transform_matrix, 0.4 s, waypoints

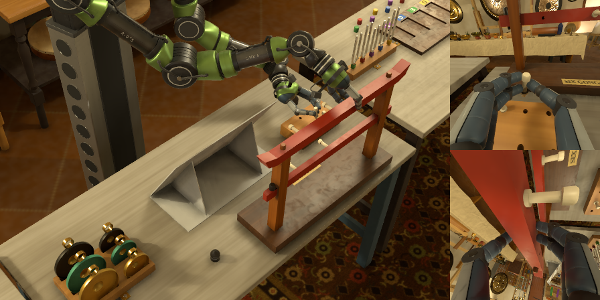R 739 136 367, 46 28 -84, -86 39 -34, 33, tips 0 -25 145, 12 25 146, -12 25 146. L 565 295 125, 98 -10 -18, -13 -98 -15, 5, tips 0 11 145, 12 -12 147, -12 -9 147. Base. Camera 1161 -1202 1587, -37 58 -72, 84 54 1
right matrix: -0.230 -0.856 0.463 0.739 -0.876 0.390 0.285 0.136 -0.424 -0.340 -0.840 0.367; gripper: 0.033; thumb: 0.000 -0.025 0.145; index: 0.012 0.025 0.146; middle: -0.012 0.025 0.146
left matrix: 0.164 -0.132 0.978 0.565 -0.173 -0.979 -0.103 0.295 0.971 -0.153 -0.183 0.125; gripper: 0.005; thumb: 0.000 0.011 0.145; index: 0.012 -0.012 0.147; middle: -0.012 -0.009 0.147
base: 0.000 0.000 0.000

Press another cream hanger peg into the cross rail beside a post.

right matrix: -0.231 -0.855 0.464 0.739 -0.876 0.391 0.284 0.136 -0.424 -0.341 -0.839 0.367; gripper: 0.018; thumb: 0.000 -0.016 0.142; index: 0.012 0.016 0.144; middle: -0.012 0.017 0.144
left matrix: -0.130 -0.470 0.873 0.584 -0.579 -0.679 -0.451 0.284 0.805 -0.564 -0.184 0.161; gripper: 0.000; thumb: 0.000 0.001 0.141; index: 0.012 -0.003 0.143; middle: -0.012 -0.001 0.143
